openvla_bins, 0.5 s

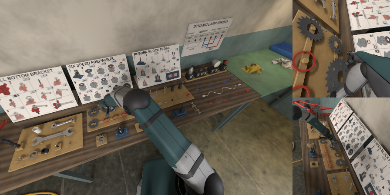R -300 83 913, 16 39 91, -93 -24 27, 96, tips 16 -8 122, 26 141 100, 5 113 125. Base. Camera 796, 0 -64 -77

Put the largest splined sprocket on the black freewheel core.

155 134 70 131 123 124 255 128 128 128 128 128 128 128 128 128 128 128 128
